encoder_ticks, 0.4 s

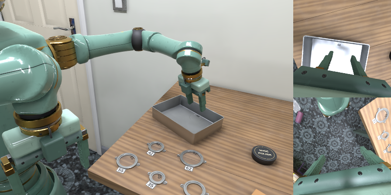R joints 125 19 -95 93 -106 110 -133, 502 -46 171, 0 0 -100, 15 99 0, 110. L joints 107 76 -91 97 -142 112 55, 513 513 79, 9 25 -96, 95 -32 1, 55. Torso joints 208. Camera 828 -180 510, -55 69 -48, 78 62 0
3465,2262,966,3111,839,3302,534,110,3268,2908,1016,3149,438,3327,2674,55,208

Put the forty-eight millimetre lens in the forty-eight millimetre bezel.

3465,2263,966,3111,838,3302,534,110,3261,2929,1020,3109,443,3309,2642,55,208
